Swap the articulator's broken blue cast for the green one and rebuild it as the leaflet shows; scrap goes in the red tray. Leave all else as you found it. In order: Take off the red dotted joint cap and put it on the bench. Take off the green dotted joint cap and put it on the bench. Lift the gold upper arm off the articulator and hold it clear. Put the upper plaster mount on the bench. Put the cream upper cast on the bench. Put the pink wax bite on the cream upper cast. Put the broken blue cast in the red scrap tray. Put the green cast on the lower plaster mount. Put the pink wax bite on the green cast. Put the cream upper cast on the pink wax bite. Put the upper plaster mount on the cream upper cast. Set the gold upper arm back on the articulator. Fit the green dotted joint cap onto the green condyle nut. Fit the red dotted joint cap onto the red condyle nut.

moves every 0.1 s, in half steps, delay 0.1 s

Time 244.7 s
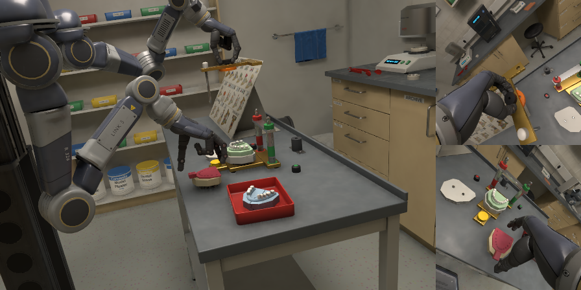C518 R478578465499600500597501524094t515492624i524602625m506602625r490540566l479540559e408574414 L503521544500600500402500481023t515475625i524436625m506436625r490457556l478458551e433521577

R497522499
R497510499
R499502498
hold
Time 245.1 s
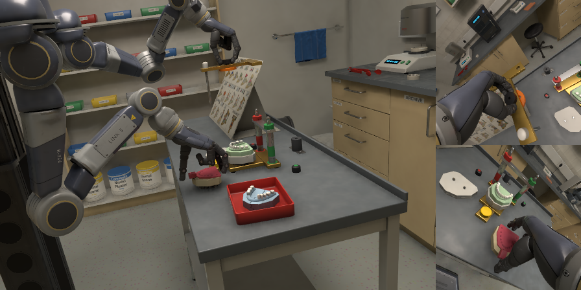C518 R478584465500600500597500524094t515492624i524602625m506602625r490540566l479540559e404573412 L503521544500600500402500481023t515475625i524436625m506436625r490457556l478458551e433521577

hold
Rt500504500i500495500m500496500
Rt500505500i500494500m500495500
Rt500505500m500495500
Rt500504500i500495500m500495500
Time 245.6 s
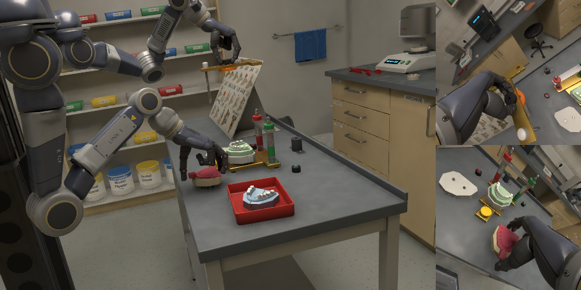C518 R478584465500600500597500524085t515497624i524596625m506598625r490540566l479540559e404573412 L503521544500600500402500481023t515475625i524436625m506436625r490457556l478458551e433521577

Rt500505500i500495500m500495500
Rt500505500i500495500m500495500
Rt500501500i499500500m500495500
Rt500502500i500499500m500499500
Rt500507501i500496501m500498500r500500499l500500499
